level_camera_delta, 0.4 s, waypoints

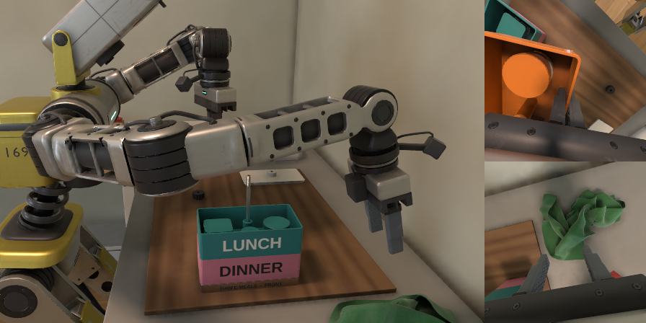R 231 325 581, 25 97 4, 15 0 -99, 56. L -58 270 908, -1 100 1, -53 -1 85, 3. Base. Camera 1310, 1 34 94, 100 -2 0

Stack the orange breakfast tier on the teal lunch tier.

R500500500 L535483390499546499497 B500500500
